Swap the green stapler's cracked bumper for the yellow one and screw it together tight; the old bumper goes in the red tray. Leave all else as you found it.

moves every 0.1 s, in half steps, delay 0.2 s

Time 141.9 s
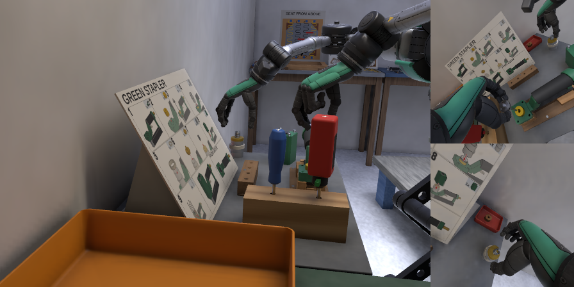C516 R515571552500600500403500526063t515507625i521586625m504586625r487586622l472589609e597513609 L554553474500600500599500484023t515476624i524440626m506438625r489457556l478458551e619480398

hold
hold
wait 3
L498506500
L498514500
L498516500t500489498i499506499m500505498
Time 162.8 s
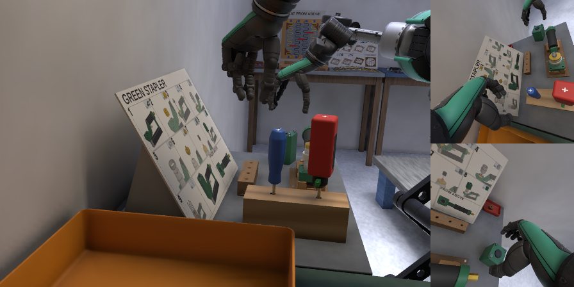C516 R548556536500600500411500545076t515501624i522592626m504593626r487593621l473593608e594506605 L517530428498599490544492411044t515482624i524424626m507424625r490460566l478461560e607493403

R499540516
R500524504
hold
R500500498
hold
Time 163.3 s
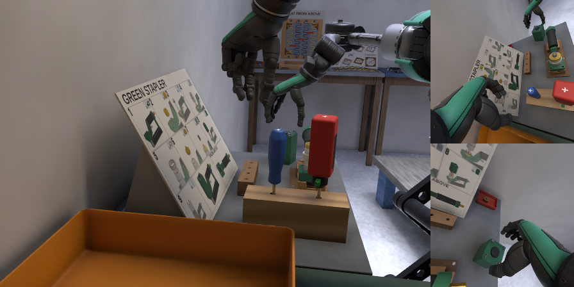C516 R548566543500600500413500549076t515501624i522592626m504593626r487593621l473593608e600511611 L517530428498599490544492411044t515482624i524424626m507424625r490460566l478461560e607493403

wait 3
R504516498e498498498
R506536496
R506548498
R504550500
R502546500
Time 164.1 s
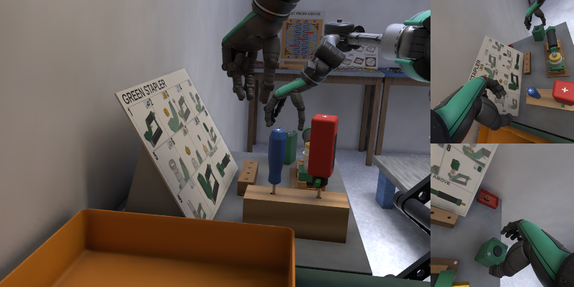C516 R548570543500600500413500549076t515501624i522592626m504593626r487593621l473593608e599511610 L517530428498599490544492411044t515482624i524424626m507424625r490460566l478461560e607493403

R500538500
R500522500
hold
hold
hold
